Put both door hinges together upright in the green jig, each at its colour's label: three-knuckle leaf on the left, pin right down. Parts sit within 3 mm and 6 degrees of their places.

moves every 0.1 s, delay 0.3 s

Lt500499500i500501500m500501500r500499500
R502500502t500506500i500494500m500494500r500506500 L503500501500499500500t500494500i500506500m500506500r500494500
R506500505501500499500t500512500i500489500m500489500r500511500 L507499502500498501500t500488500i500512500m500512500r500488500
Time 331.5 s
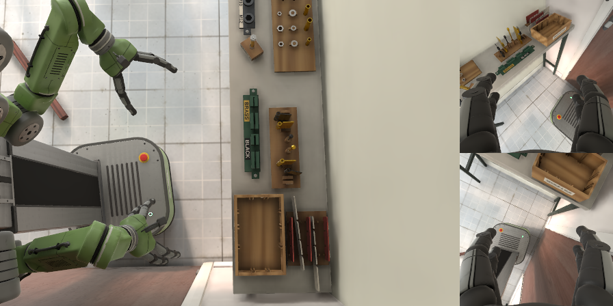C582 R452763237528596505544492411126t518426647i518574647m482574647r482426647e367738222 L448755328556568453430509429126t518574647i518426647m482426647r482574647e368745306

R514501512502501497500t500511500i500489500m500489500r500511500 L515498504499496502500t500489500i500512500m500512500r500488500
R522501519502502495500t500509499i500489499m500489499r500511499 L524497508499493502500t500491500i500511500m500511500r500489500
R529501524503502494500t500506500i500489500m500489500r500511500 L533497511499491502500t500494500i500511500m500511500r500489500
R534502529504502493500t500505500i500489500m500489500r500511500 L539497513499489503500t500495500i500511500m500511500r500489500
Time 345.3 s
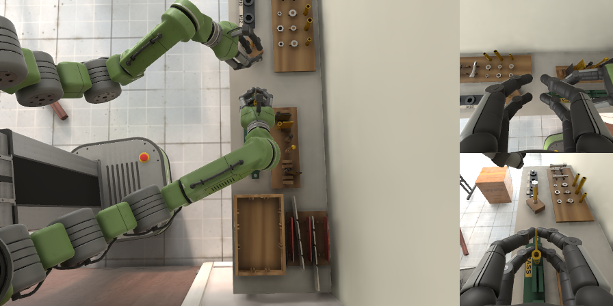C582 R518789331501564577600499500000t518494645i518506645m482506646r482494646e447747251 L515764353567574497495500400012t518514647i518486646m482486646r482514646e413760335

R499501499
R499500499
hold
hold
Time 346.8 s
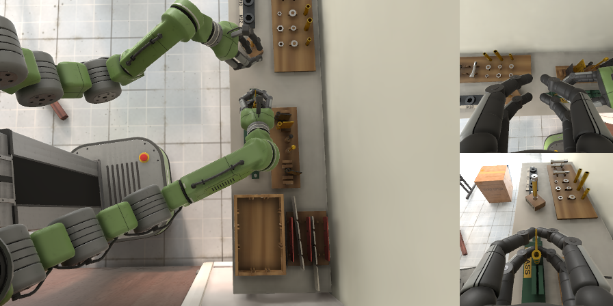C582 R518793332501564577600499500000t518494645i518506645m482506646r482494646e447747251 L515764354567574497495500400012t518514647i518486646m482486646r482514646e413760335

hold
Rt500514492i500479488m500477487r500523487
Rt500499500i500499500m500499500r500501500
Ri500501500m500501500r500499500
R499500499t500499500i500501500m500501500r500499500
Rt500499499i500502499m500501499r500499499
Rt500498499i500502499m500502499r500498499
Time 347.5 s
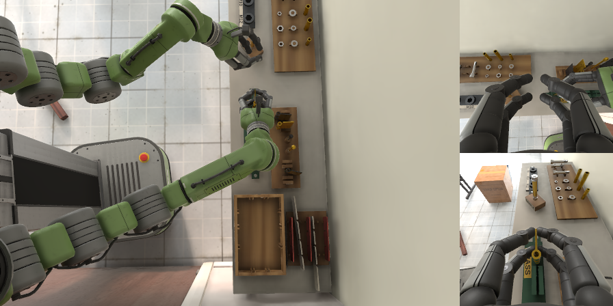C582 R518793332501564577600499500000t518492646i518508646m482508647r482492646e447747251 L515764354567574497495500400012t518514647i518486646m482486646r482514646e413760335

Rt500497500i500503500m500503500r500497500
Rt500498500m500503500
R499495499t500499501m500503501r500497501
R499488499t500498501i500502501
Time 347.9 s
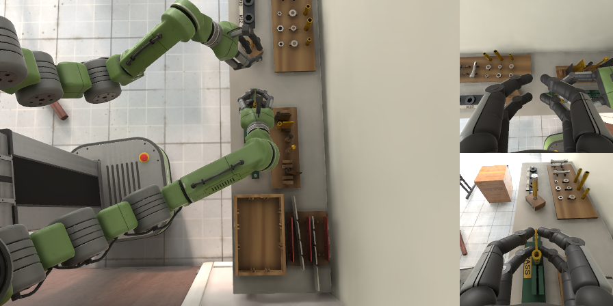C582 R518793331501564577600499500004t518490645i518510645m482510646r482490646e447747251 L515764353567574497495500400012t518514647i518486646m482486646r482514646e413760335

R499477499i500502501m500502500r500498500
R499467498t500498501i500502501r500498500
R499462493500503500500m500501500
R500460484499508501500
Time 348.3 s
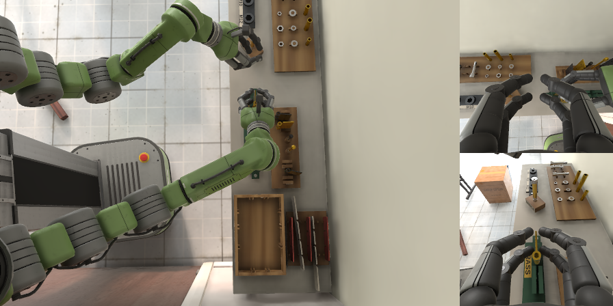C582 R518789331501564577600499500009t518488646i518512646m482513647r482488646e447747251 L515764354567574497495500400012t518514647i518486646m482486646r482514646e413760335

R502460474499512501500i500501500
R504460464499514501500
R504465458499514501500
R504473457499514501500e493506485 Le501499500
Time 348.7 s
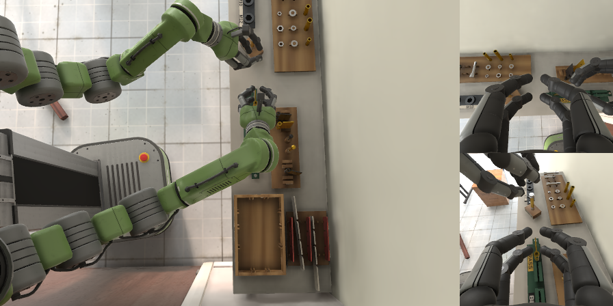C582 R519772325509565575599500489011t518486647i518513647m482514646r482486646e444748248 L515764354567574497495500400012t518514647i518486646m482486646r482514646e413760335

R505483457499515502500e492507486
R505492457498515502500e490507486
R505498457498514501500e489507486 L500499497500499501500
R505500457499514501500e489507486 L503499491500499502500
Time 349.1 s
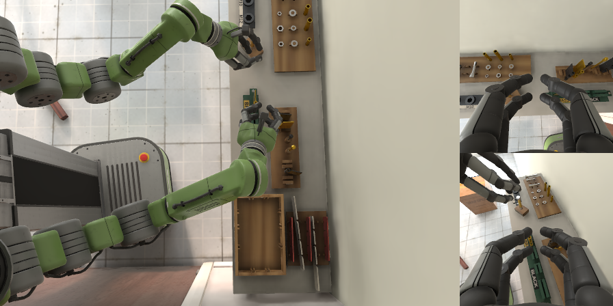C582 R521760307523566571595501468012t518486647i518514647m482514646r482486646e439751241 L515764353567574497495500400012t518514647i518486646m482486646r482514646e412760335

R505500457499515501500e490506487 L508498482500499504500
R505500457498515501500e490505489 L513498472500499506500e521493494
R505500458498515501500e492504490 L516499464500499508500e525491490
R505499458499515501500 L518499461500499508500e527488488
